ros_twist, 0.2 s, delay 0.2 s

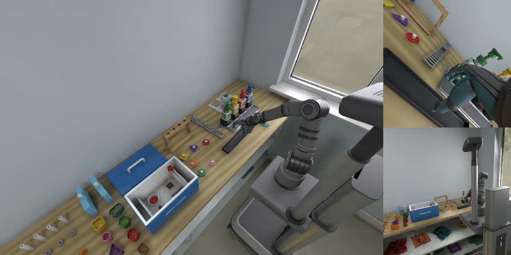R 463 -108 77, 5 0 -100, 100 2 5, 64, tips 12 1 104, 20 77 105, 5 78 105. Base. Camera 31 675 1059, 52 -44 -74, -70 -72 -6

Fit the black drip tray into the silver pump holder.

twist: {linear: {x: -0.011, y: -0.003, z: -0.026}, angular: {x: 0.00, y: 0.00, z: 0.00}}
gripper: {position: 0.064}
thumb: {thumb_x: 0.000, thumb_y: 0.000, thumb_z: 0.000}
index: {index_x: 0.000, index_y: 0.000, index_z: 0.000}
middle: {middle_x: 0.000, middle_y: 0.000, middle_z: 0.000}
cmd_vel: {linear: {x: 0.000, y: 0.000}, angular: {z: 0.00}}
